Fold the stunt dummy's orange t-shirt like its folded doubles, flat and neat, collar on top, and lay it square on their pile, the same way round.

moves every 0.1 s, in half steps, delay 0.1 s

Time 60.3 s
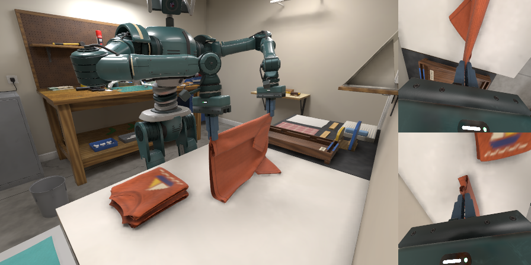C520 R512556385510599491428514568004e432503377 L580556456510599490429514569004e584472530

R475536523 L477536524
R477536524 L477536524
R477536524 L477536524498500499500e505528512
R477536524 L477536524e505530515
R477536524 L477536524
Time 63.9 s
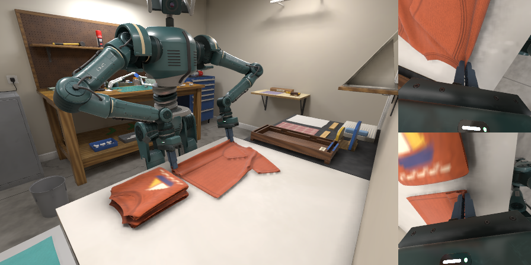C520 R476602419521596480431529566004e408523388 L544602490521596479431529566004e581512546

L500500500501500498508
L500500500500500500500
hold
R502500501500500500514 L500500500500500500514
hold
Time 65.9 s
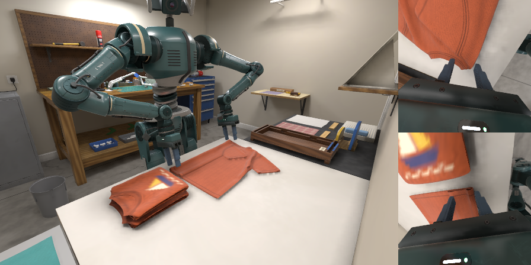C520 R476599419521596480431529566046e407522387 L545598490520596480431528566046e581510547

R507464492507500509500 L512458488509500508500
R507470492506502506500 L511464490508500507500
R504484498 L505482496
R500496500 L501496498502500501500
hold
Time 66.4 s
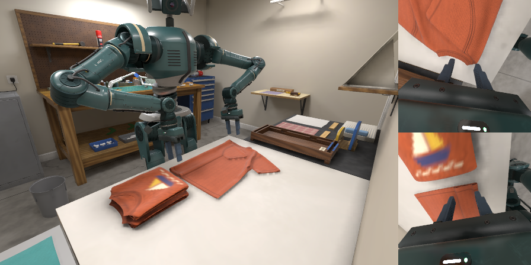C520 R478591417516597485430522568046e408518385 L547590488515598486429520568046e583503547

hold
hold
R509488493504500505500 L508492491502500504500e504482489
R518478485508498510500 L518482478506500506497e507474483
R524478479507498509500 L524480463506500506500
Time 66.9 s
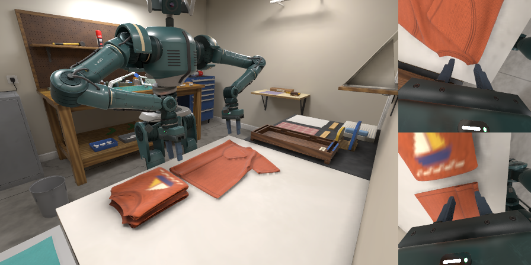C520 R479590416514598487429520568046e409518385 L548589486513598487429518568046e583502546

R526484476506500506497 L526484455506500506496
R531486472504500505500 L528486445506500506500
R535488467504500505496e528488488 L528488437504500505500
R538490462504500505500 L530490434504500505500
R541490462505500503500 L531492432504500505497
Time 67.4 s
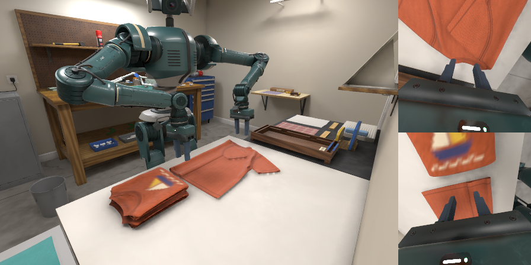C520 R487586409508599491428512568042e415515382 L556585472508599493428511569041e585497537

R541492462503500502500 L531494432504500505500
R541494462502500504497 L530498437504500505500
R541494462504500505500 L531500439503500502500
R540496463505500503500 L529504443503500502497
R539498465503500502500 L529508443
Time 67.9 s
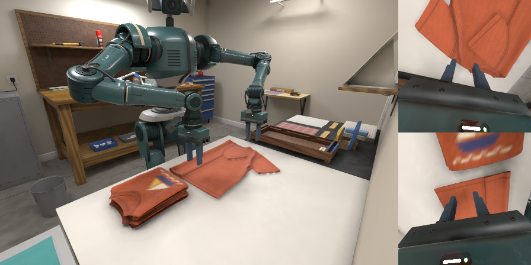C520 R499584399505600495428507569039e424514380 L564584455504600497428505569035e584497523

R535502467502500504497 L529514443501500503500e486506452
R534510469502500504500 L531518444
R533518471503500502500 L531522444502500501500
R531528472 L530526446
R530534473502500501497 L530530446502500501497
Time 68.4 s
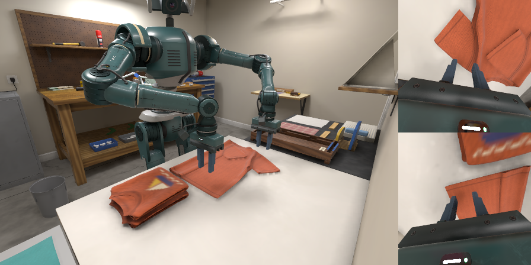C520 R508587390502600498428503569036e433516381 L573589440502600499428502569035e580501510

R528540477502500504500 L529532450
R526538480 L526532452502500501500
R519532483 L521528461
R515526486500500500500 L517520471
R511518490 L511514481
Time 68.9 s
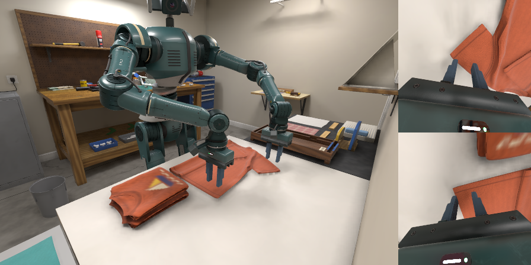C520 R515596385500600499428500569033e442519384 L580596428500600500428500569032e571509496

R506510494 L507510488
R502506497500500500500
R500502500 L501500498500500500500
hold
hold
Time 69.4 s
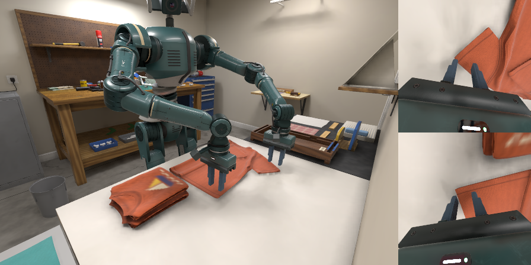C520 R516598384500600500428500569033e444521385 L581598426500600500428500569032e567511492

R500504500 L500504500
R500510500 L500510500
R500514500 L498514499499500502500
R499516502500502500500 L497518501
R499518502 L497518501
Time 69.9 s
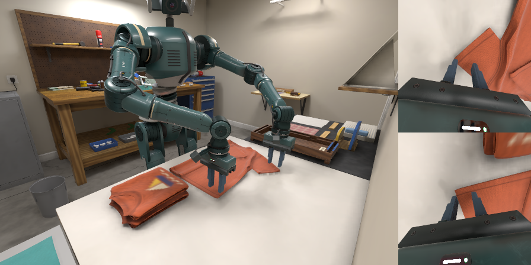C520 R516601384500600500428500569033e445521385 L581600425500600500428500569032e567512492

R500518500 L497518501
R500514500 L498514499
R499510502 L498512499
L500506500
R500502500
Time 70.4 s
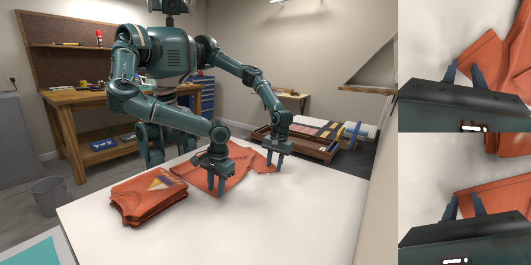C520 R516604384500600500428500570033e445523386 L580604426500600500428500569032e564515491

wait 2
L500500500
R500502500 L500504500
R500506500 L500506500
R500508500 L500506500
R500506500 L500506500
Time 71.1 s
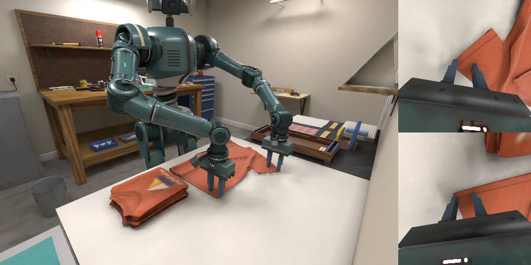C520 R516605384500600500428500570033e446523386 L580605426500600500428500569032e564516491

R500504500 L500508500
R500506500501500498494 L500508500500500500494
R499508502 L499508502
R497508501500500500492 L498508503500500500492
R496508502
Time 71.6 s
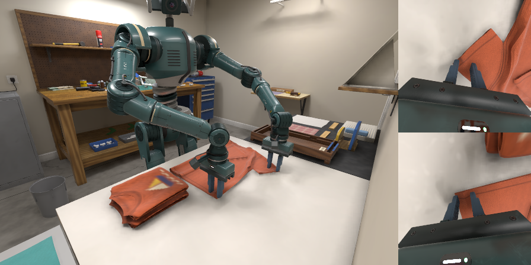C520 R516606384500600500428500570023e445524387 L580606425500600499428501569023e563516490

R495508504500500500496 L499508502502500501496
R495506504
R495506504502500501495 L498508503502500501495
R494508503
R495508501499500502496 L498508503500500500496
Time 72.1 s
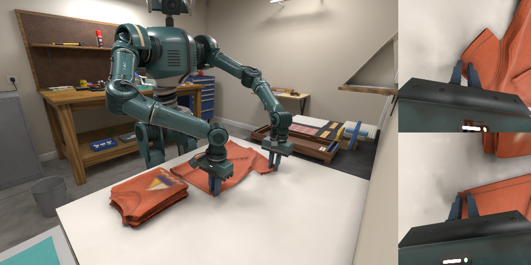C520 R515606385500600500428500570013e445524386 L580606426500600499428500569013e564516490

R494508503
R495506504500500500497 L498508503502500501497
R494506503
R495508501 L498506503500500500495
R494508503
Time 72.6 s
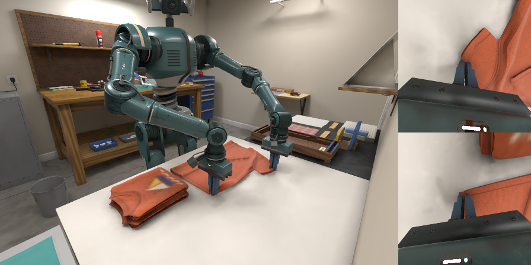C520 R514606386501600500428501569005e444524386 L580606426500600499428500569002e564516491

L498508503
R496506502501500503490
R496506502
hold
R497508501
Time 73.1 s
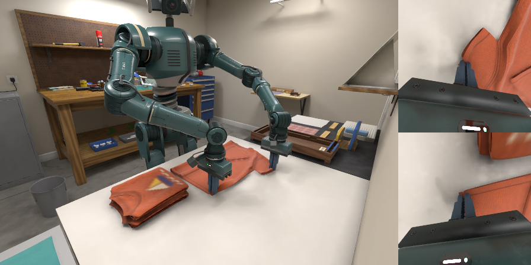C520 R514606386500600500428500569004e444524386 L580606426500600499428501569002e565516492

hold
hold
R497502501 L498502503
R497498501 L498496503
R498496499 L501492503
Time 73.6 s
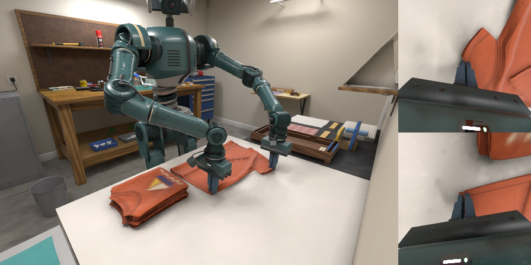C520 R514606386500600500428500569004e443524386 L579605426500600499428501569002e565516492

R500494500 L499488502
R500494500 L498486503
R500494500 L495484504502502501500
R498494499 L496480507
R498492499 L493476508
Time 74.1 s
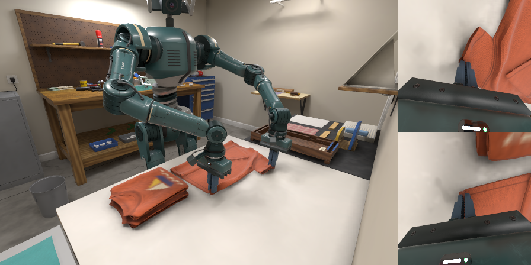C520 R513604386500600500428500569004e443523386 L579602427499600500428500570002e567513493

R500492500 L489474510
R499492502 L488472512503500499500
R499490502 L489472510
R497490501 L488472512
R496492502 L486472512
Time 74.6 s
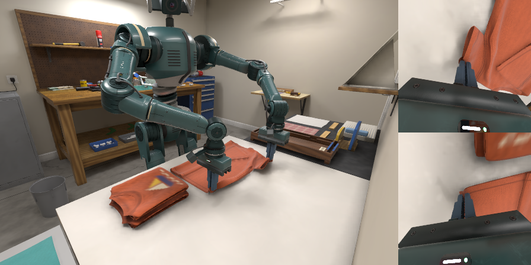C520 R513602386500600500428500570004e442522385 L576595430500600501428499570002e572508497

R495492504 L485470517
R497490505 L483470518
R495488504 L482470519
R494490506 L482472519
R494490506 L480474518
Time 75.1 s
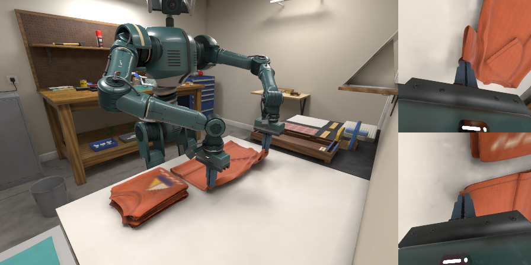C520 R512599387500600500428500570004e441521384 L571586434500600501428499570002e576502503

R494492506499500497500 L479478520500500500500
R493492508 L479480520498500499500
R492492509498500496500 L481482521497500498500
R493490508494500494500 L481480521497500498500
R490492508492500493500 L480482523498498496500
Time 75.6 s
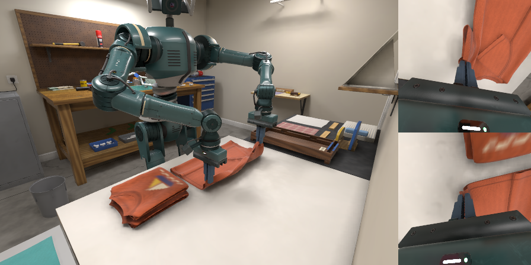C520 R510597389502600498428503569004e437520383 L566580440501600499428502570002e579498508

R490494508492500493500 L478484522496498495500
R490494508492500493500 L478488522496500495500
R489494510492500493500 L478490522496500495500
R490498508492500493500 L478496522496500495500
R493500508492500493500 L478500522496500495500
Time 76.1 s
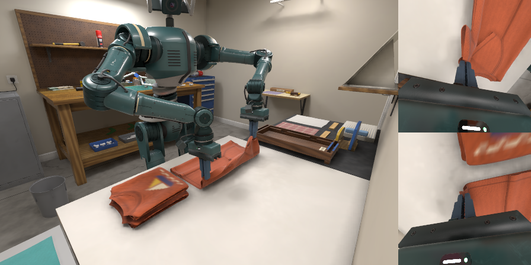C520 R507595392509599491429512569004e432520382 L560577446506600495428507569002e582495514

R493500508492500490500 L478504522496500495500
R493502508490500489500 L479508520494500494500
R493502508490500489500 L479514520494500494500e501500505
R492502505489500491500 L479518520494500494500
R492504505489500491500 L479518520494500494500
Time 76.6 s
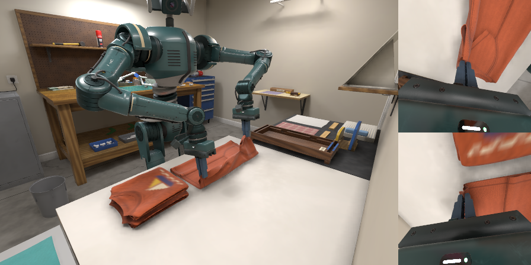C520 R506595394518597483430525567004e427520383 L554579451511599490429515569002e583495517

R493504508490500489500 L481520521494500494500
R494504506490500489500 L482520519494500494500
R495504504492500490500 L481518517496500495500
R495504504491500492500 L481520517496500495500
R495504504491500492500 L481522517495500497500
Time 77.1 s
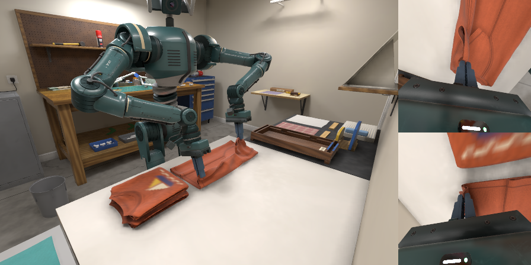C520 R504596395526593475433536565004e422522384 L548584456516598486430521568002e582498518

R495504504492500493500 L483522518495500497500
R497504505493500491500 L484522516494500494500
R498506503493500491500 L485522514494500494500
R496506502492500493500 L485522514496500495500
R496504502492500493500 L487522513496500495500
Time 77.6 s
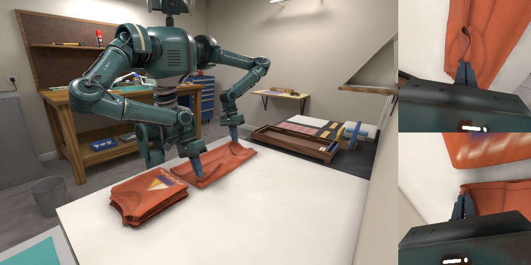C520 R503598396533589469436545562004e420523385 L544590460520596481431528567002e582504518

R497504505494500494500e500500500 L486524512496502495500
R500504507494500494500e521478484 L486522512496500495500
R502504504496500495500e543450470 L489518510495500497500
R504502505498500496500e562432465 L492518509497500498500
R500502500e572424468 L493516508498500496500
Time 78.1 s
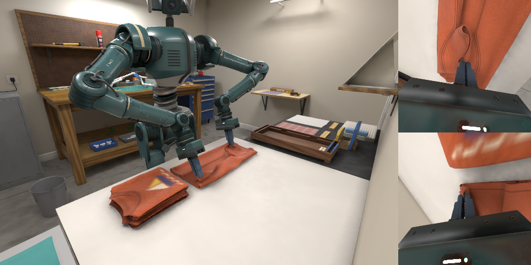C520 R502599398538586464438552560004e423519382 L540596463523594477432533566002e580510518

R497500498e566432479
R495500497e553448489
Re550456494
Re554460499
R502500501498500499500e553460501
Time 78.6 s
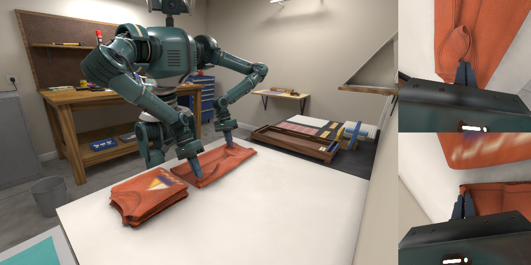C520 R502599397538585464439552559004e439503378 L540597464525594477433534566002e579512518

Re555460505
Re552464507
Re537478508 L499504502
L498506503498500499500
R500500500499502502500 L496506502
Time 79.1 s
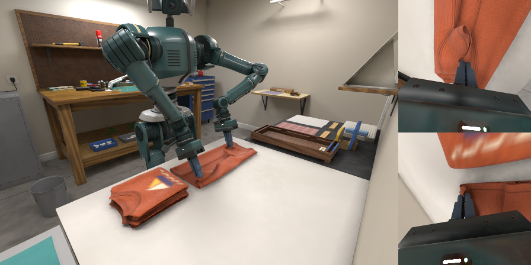C520 R502599397538585464439553559004e452494379 L540598464525594477433534565002e579512518

L496504502
R502502501498500499500
hold
hold
hold
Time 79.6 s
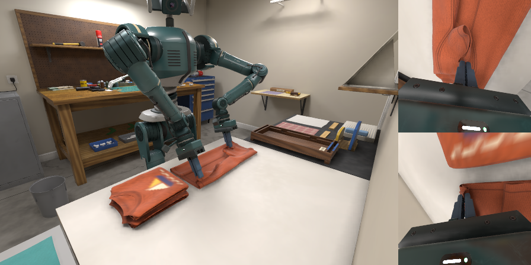C520 R502599397538585463439553559004e453494380 L539599465525594476433535565002e579513518

hold
R500500500500500500510 L500502500500500500510
R500500500500500500508
L500500500
hold
R500500500500500500512 L500500500500500500512
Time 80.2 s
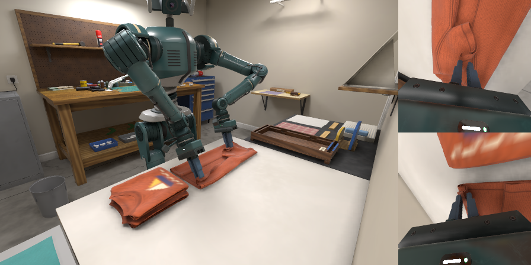C520 R502599397538585463439553559012e453494379 L539599465525594476433535565012e579513518

hold
L500500500
hold
R500500500500500500510 L500500500500500500510
hold
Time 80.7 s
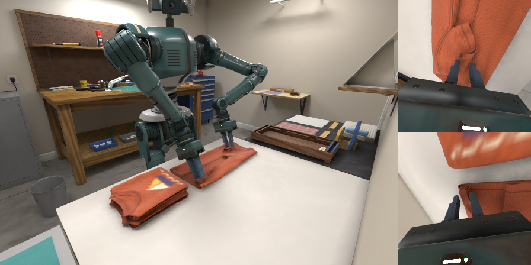C520 R502599397538585463439553559028e453494379 L539599465525594476433535565028e579513518

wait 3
R497500501 L499500502
R496500502502500501500 L498500503
R491500507503500502500 L493500508502500501500
R489500510505498503500e482500494 L488498512502500504500
R487500511507498504500e480502495 L486498512504500505500
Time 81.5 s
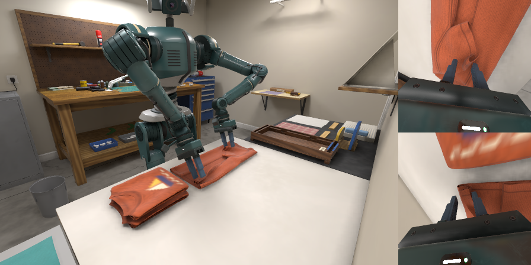C520 R501599398537585464439552560034e453494379 L538599466525594476433534565034e579513518

R487498511506500506500e481504496 L486498512504500505500
R488496512508500507500e484496495 L485496514506500506500
R486494512509500508500e486492496 L485492517506500506500
R487484511510500511500e482482494 L488484516508500507500
R487476511512500514500e472482493 L489478514508500510500
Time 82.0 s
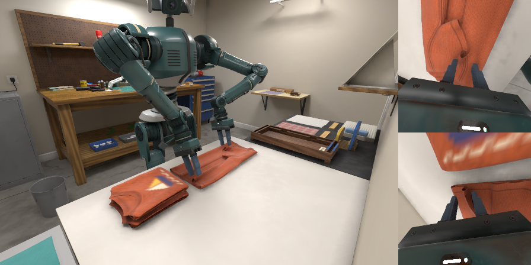C520 R498598401532590470436544562034e448493378 L534598469520596480431528567034e579513519

R489468507513500513500e469478493 L494470510508500510500
R491464504513498513500e474470494 L498462508509500508500
R493456500514498515500 L500456504509500508500
R494448499514500515500e459476495 L503448502508500510500e510458506
R492442498513500513500e443492494 L507444500508498507500e512456507
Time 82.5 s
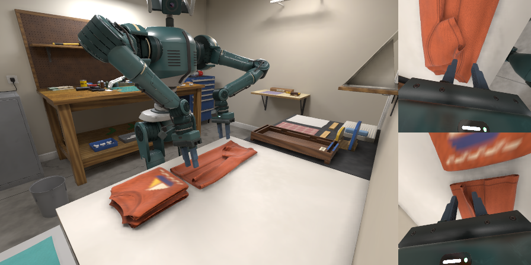C520 R495589402521596481430528566034e441485376 L533589472512599488429517569034e582506521

R488442497512500512500e446496496 L506444497508500507500e510454506
R494452499508500510500e465496500 L506454497506500506500e507466509
R497468498506500506500e479498499 L505468499e505480508
R498484499504500505500e488502500 L503484499502500501500
Re496502500 L503494499502500501500
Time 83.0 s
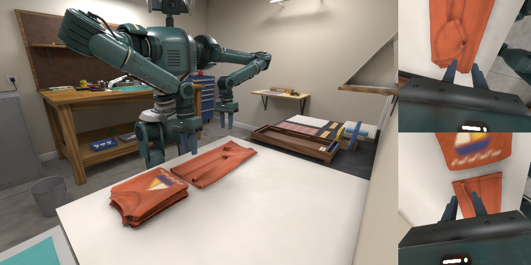C520 R493576402512599490429515568034e430484376 L534576472507600493428510569034e584496523

R500502500500500500500
hold
R500500500
R501502498 L501504498
R502504497500500500496 L503506495500500500496
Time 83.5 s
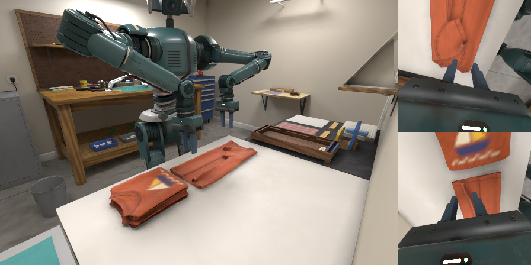C520 R493575402511599491428514568034e429484376 L535575472506600494428509569034e584496523

R509508493502500501500 L508510491
R512514491502500504495 L512514488502500501492
R516520489502500504500 L515520483
R520522486502500504496 L518524478502500504495
R521524484503500502500 L519528479
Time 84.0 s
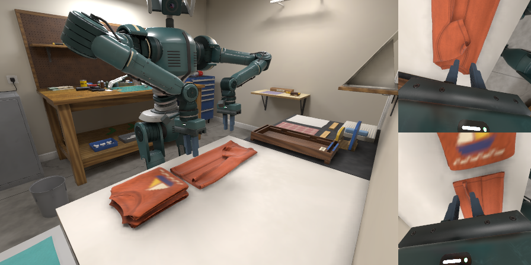C520 R496578400509599492428512569025e432485376 L537578469506600495428508569025e584497522

R520526486503500502495 L518528481502500501495
R518528490502500504500 L516528484503500502500
R515528490504500505495 L515526483502500504496
R513526489 L514526485
R511526493503502502497 L510526487502500501497e495506488
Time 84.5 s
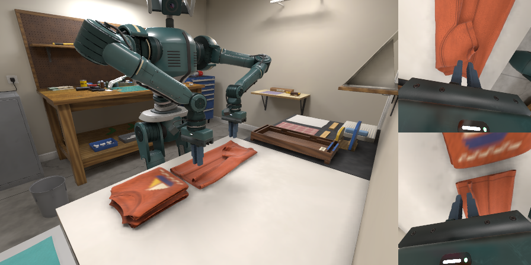C520 R501585397505600495428507569011e439489376 L542586464503600497428504569011e583501520

R509526493504502505500 L508526491502500501500
R508528495504500505494 L507526492503500502493
R506528497502500504500 L505528496
R504528498502500504500 L504526498501500503500
R501528498503500502500 L503526499501500503500
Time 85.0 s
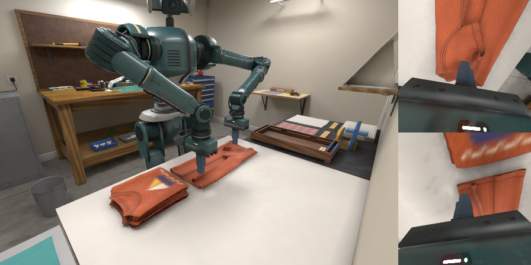C520 R503593395502600498428502570000e444494377 L544593461501600499428501569000e581504517

R500530500 L500528500
R499532502 L497528501
R496534502 L495528504
R496528502e510508503 L494526506
R495522504e510506503 L494520506
